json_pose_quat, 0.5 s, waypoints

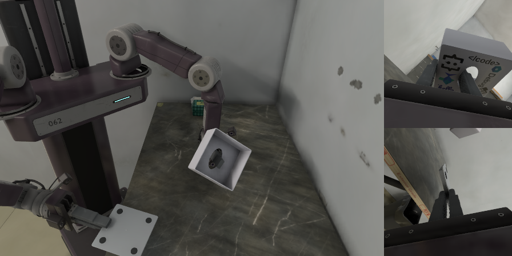R 403 -127 56, 86 51 -9, 12 -3 99, 8. L 536 178 148, 77 -54 33, -62 -55 55, 44. Camera 847 -240 611, -62 57 -55, 68 74 0
{"right": {"position": [0.403, -0.127, 0.056], "rotation": [0.310, 0.392, 0.624, 0.601], "gripper": 0.008}, "left": {"position": [0.536, 0.178, 0.148], "rotation": [0.472, 0.580, 0.003, 0.664], "gripper": 0.044}}

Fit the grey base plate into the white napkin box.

{"right": {"position": [0.506, -0.066, 0.177], "rotation": [0.119, 0.554, 0.633, 0.527], "gripper": 0.000}, "left": {"rotation": [0.473, 0.580, 0.003, 0.664], "gripper": 0.030}}
